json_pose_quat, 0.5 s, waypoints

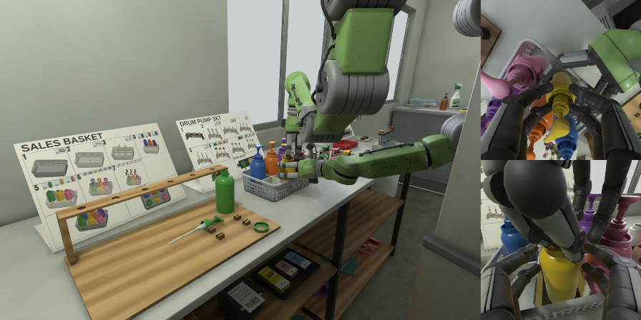R 500 27 937, 96 17 -25, 17 -99 0, 68, tips 19 -42 147, 18 42 147, -18 42 147, -18 -42 147. L 493 13 988, 1 0 -100, -84 54 0, 22, tips 18 19 146, 18 -19 146, -18 -21 147, -18 20 147. Base. Camera -284 589 1276, 86 -40 -31, -42 -91 0
{"right": {"position": [0.500, 0.027, 0.937], "rotation": [0.052, -0.786, -0.068, -0.612], "gripper": 0.068, "thumb": [0.019, -0.042, 0.147], "index": [0.018, 0.042, 0.147], "middle": [-0.018, 0.042, 0.147], "ring": [-0.018, -0.042, 0.147]}, "left": {"position": [0.493, 0.013, 0.988], "rotation": [0.004, -0.480, 0.877, 0.000], "gripper": 0.022, "thumb": [0.018, 0.019, 0.146], "index": [0.018, -0.019, 0.146], "middle": [-0.018, -0.021, 0.147], "ring": [-0.018, 0.020, 0.147]}, "base": [0.000, 0.000, 0.000]}

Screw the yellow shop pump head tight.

{"right": {"gripper": 0.037, "thumb": [0.019, -0.025, 0.144], "index": [0.018, 0.018, 0.143], "middle": [-0.018, 0.019, 0.143], "ring": [-0.018, -0.019, 0.143]}, "left": {"rotation": [0.003, -0.479, 0.878, -0.001], "thumb": [0.018, 0.019, 0.147], "index": [0.018, -0.019, 0.147], "middle": [-0.018, -0.014, 0.145], "ring": [-0.018, 0.014, 0.145]}}
